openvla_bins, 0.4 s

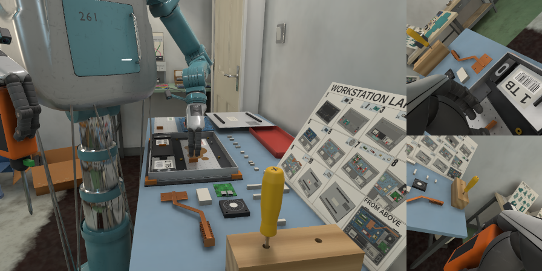R -294 -11 432, 1 96 29, 90 12 -43, 36, tips 15 19 124, 20 70 125, 4 70 125. L -30 43 833, -2 92 40, -15 -40 91, 24, tips 15 -28 124, 23 -66 125, 7 -67 125. Base. Camera 348, 0 -95 -30

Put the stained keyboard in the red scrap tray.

128 128 128 128 128 128 56 128 128 128 128 128 128 128 128 128 126 148 135 128 126 127 64 128 128 128 128 128 128 128 128 128 128 128 128
